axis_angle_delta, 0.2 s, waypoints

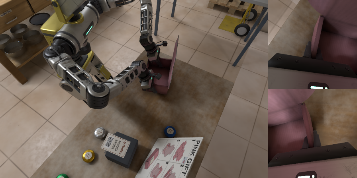R 501 -98 21, 48 2 -88, 4 -100 0, 9. L 493 112 22, 49 3 -87, 6 -100 0, 10. Base. Camera 552 -661 846, -17 54 -82, 96 27 -2

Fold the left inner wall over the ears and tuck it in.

right position: 0.3 -0.4 -2.1; rotation: -0.70 -0.67 -0.24 0.3; gripper: 0.8
left position: 0.3 0.3 -2.4; rotation: 0.05 0.91 0.41 0.8; gripper: 0.8
base: 0.0 0.0 0.0
